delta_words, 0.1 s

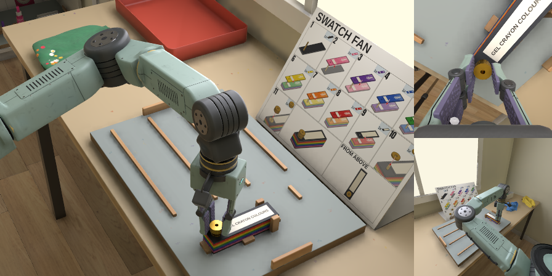R 27 824 767, 0 100 0, 92 0 -40, 24. Base. Camera 903, 1 63 78, 100 -1 0

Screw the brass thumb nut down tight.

R down 1 cw 29 close 7 B500500500
